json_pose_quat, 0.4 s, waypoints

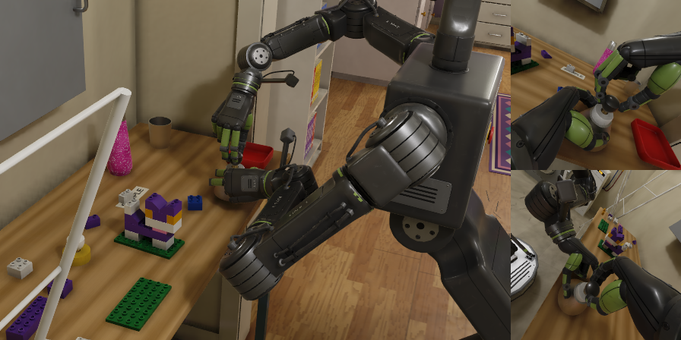R 449 -79 99, 0 1 -100, 0 100 1, 25, tips 17 27 124, 24 68 125, 6 67 125, -10 42 56, -22 42 51. L 444 -74 41, 47 -74 -48, -85 -53 0, 56, tips 17 -13 124, 24 -80 125, 6 -87 126, -10 -43 56, -22 -42 51. Base. Camera -83 1178 771, 32 -83 -46, -92 -39 7
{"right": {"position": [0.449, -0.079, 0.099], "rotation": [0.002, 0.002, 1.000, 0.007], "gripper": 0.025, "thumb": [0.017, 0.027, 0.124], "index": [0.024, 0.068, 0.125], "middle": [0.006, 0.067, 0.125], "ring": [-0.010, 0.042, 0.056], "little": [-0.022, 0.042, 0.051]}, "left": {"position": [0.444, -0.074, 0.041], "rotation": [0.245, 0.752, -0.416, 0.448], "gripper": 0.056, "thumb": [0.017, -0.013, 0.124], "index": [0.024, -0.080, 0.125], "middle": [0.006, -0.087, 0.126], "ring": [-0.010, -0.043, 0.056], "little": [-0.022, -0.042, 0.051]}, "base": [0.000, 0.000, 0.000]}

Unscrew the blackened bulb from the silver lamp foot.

{"right": {"position": [0.450, -0.078, 0.101], "rotation": [0.007, -0.411, 0.911, 0.009], "gripper": 0.010, "thumb": [0.015, 0.045, 0.119], "index": [0.023, 0.060, 0.123], "middle": [0.006, 0.058, 0.122], "ring": [-0.011, 0.043, 0.056]}, "left": {"position": [0.444, -0.074, 0.040], "rotation": [0.245, 0.752, -0.417, 0.447], "gripper": 0.042, "thumb": [0.016, -0.049, 0.115], "index": [0.022, -0.060, 0.122], "middle": [0.005, -0.070, 0.123], "little": [-0.021, -0.041, 0.051]}}
